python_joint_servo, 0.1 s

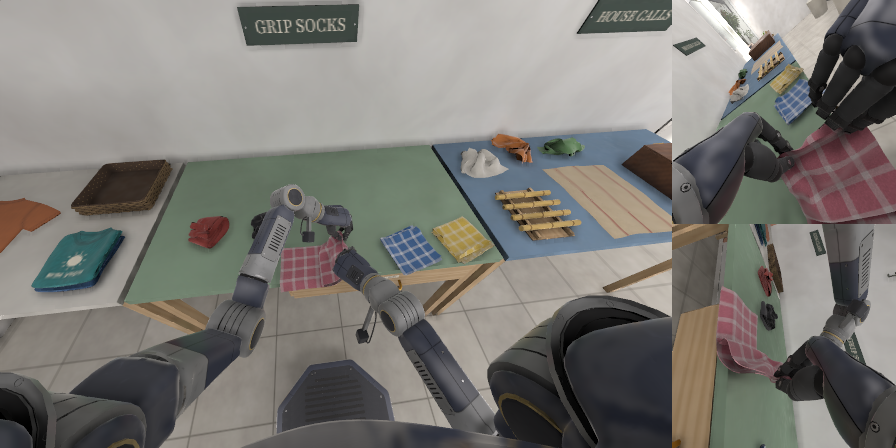R joints -21 -25 -1 119 6 -28 -49, 410 -79 906, 67 -14 -73, 49 82 30, 0, tips 13 41 125, 22 51 126, 1 50 127, -13 47 122, -28 49 109. L joints -13 37 -10 65 46 -79 -61, 513 -79 898, 2 -15 -99, -12 98 -15, 0, tips 15 -37 124, 21 -51 126, 9 -51 127, -12 -47 122, -28 -49 110. Torso joints 636. Base. Camera 107 -9 1491, 61 -7 -79, -12 -99 0
right.servo_j([-0.370, -0.432, -0.010, 2.075, 0.101, -0.492, -0.852])
right.gripper.move(0.000)
right.move_thumb(0.013, 0.041, 0.125)
right.move_index(0.022, 0.051, 0.126)
right.move_middle(0.001, 0.050, 0.127)
right.move_ring(-0.013, 0.047, 0.122)
right.move_little(-0.028, 0.049, 0.109)
left.servo_j([-0.227, 0.647, -0.171, 1.139, 0.795, -1.374, -1.063])
left.gripper.move(0.000)
left.move_thumb(0.015, -0.037, 0.124)
left.move_index(0.021, -0.051, 0.126)
left.move_middle(0.009, -0.051, 0.127)
left.move_ring(-0.012, -0.047, 0.122)
left.move_little(-0.028, -0.049, 0.110)
torso.move(0.636)
base.move(0.000, 0.000, 0.000)

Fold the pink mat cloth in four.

right.servo_j([-0.374, -0.443, 0.002, 2.067, 0.122, -0.465, -0.852])
right.move_thumb(0.019, 0.075, 0.107)
right.move_index(0.019, 0.031, 0.117)
right.move_middle(0.006, 0.038, 0.120)
right.move_ring(-0.013, 0.048, 0.122)
right.move_little(-0.028, 0.050, 0.109)
left.servo_j([-0.232, 0.646, -0.172, 1.131, 0.794, -1.365, -1.064])
left.move_thumb(0.019, -0.070, 0.109)
left.move_index(0.019, -0.031, 0.117)
left.move_middle(0.005, -0.038, 0.120)
